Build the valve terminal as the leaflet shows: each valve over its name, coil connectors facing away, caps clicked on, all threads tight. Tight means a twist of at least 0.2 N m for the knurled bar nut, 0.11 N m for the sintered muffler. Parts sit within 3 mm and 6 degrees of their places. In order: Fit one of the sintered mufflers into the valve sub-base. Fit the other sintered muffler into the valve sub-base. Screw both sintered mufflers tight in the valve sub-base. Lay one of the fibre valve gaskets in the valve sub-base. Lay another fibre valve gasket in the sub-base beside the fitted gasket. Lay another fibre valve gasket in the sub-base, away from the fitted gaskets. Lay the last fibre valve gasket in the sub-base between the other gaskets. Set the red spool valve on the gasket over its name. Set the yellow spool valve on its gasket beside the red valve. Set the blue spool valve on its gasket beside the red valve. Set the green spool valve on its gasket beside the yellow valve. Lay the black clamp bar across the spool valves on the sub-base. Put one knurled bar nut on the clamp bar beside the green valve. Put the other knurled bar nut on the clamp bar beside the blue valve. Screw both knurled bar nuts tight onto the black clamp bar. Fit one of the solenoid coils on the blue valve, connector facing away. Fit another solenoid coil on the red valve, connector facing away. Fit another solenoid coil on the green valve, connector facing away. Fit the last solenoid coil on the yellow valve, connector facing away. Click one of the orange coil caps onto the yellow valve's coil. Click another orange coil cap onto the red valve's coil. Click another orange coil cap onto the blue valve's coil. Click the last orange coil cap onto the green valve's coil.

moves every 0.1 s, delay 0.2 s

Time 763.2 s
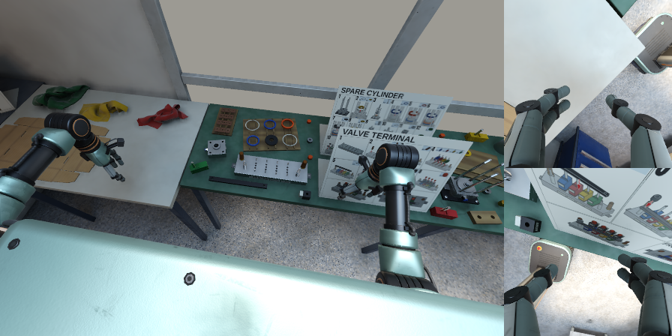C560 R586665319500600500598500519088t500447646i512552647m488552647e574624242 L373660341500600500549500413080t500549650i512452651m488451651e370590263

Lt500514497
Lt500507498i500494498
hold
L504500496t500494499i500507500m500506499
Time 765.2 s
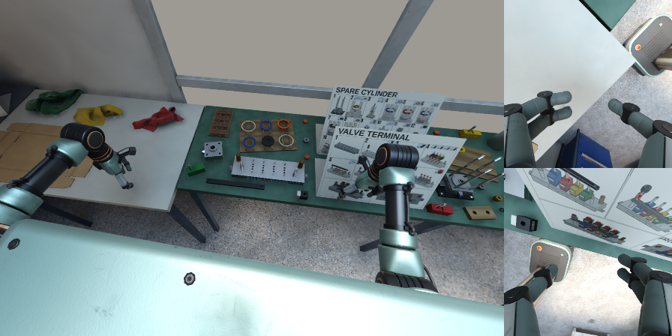C560 R586665320500600501598500519088t500447646i512552647m488552647e574624244 L381664337499600501549501413043t500532632i512472631m488472631e370592260

Lt500498502i500506498m500507498 B536515435
Lt500505501i500501500m500501500 B540516429
Lt500495497i500502499m500502499 B542517425
Lt500497498i500498501m500497501 B541517425
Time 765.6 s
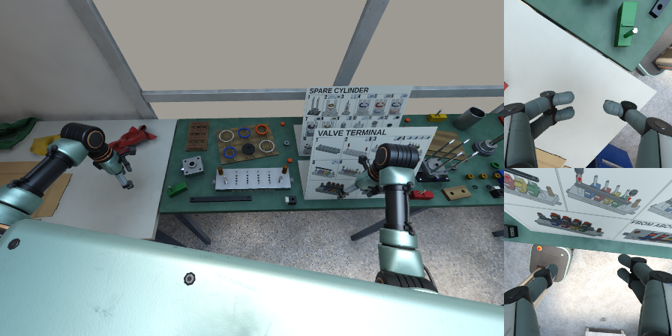C560 R586665320500600500598500519088t500447646i512552647m488552647e574624243 L382665336500600501549501413036t500529632i512476630m488477630e371592259

Lm500498500 B541517425
B539517429
B536515434
B531513443
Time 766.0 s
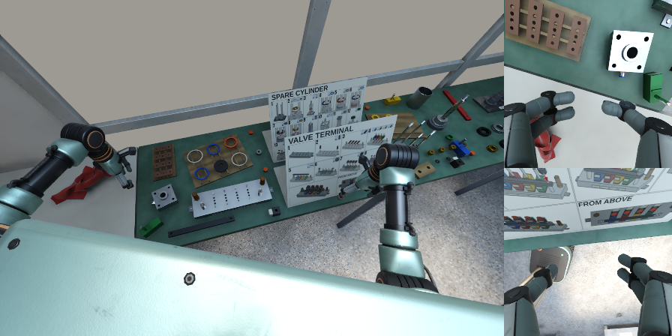C560 R586665319500600500598500519088t500447646i512552647m488552647e574624242 L382665336499600500549501413035t500526630i512475631m488475631e370592258

B526511452
R502499497 B519509464
B512506477
R500498496500500500500 B505503490
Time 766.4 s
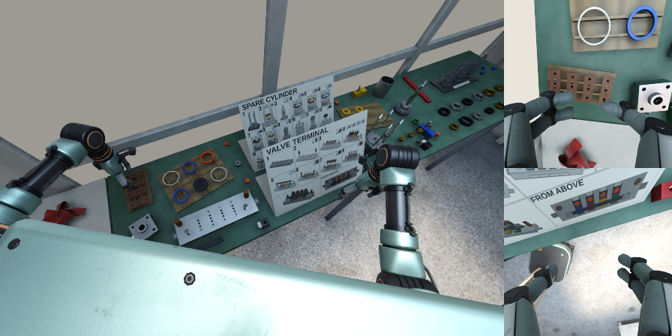C560 R586665319500600500598500519088t500447646i512552647m488552647e574624240 L381665335499600500549500413035t500526630i512475631m488475630e370591256

R500498497
hold
hold
hold
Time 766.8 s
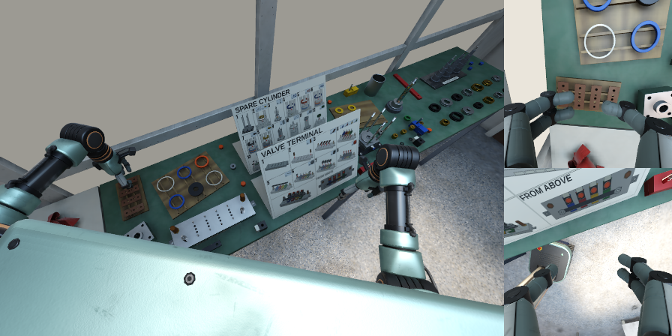C560 R586665319500600500598500519088t500447646i512552647m488552647e574624242 L381664336499600501549501413035t500526630i512475631m488475630e370591258

hold
hold
hold
hold
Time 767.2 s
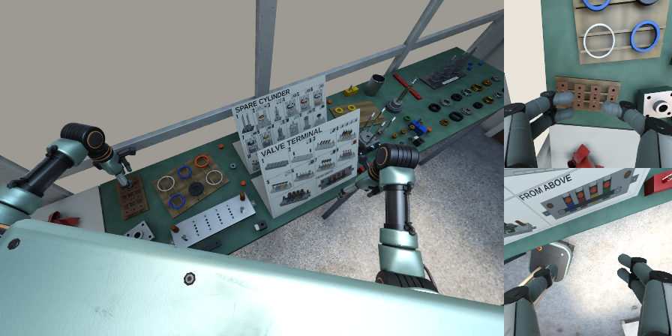C560 R586665319500600500598500519088t500447646i512552647m488552647e574624242 L381665336499600500549501413035t500526630i512475631m488475630e370592258

hold
L491510502
L479523506500501500500
L469535510
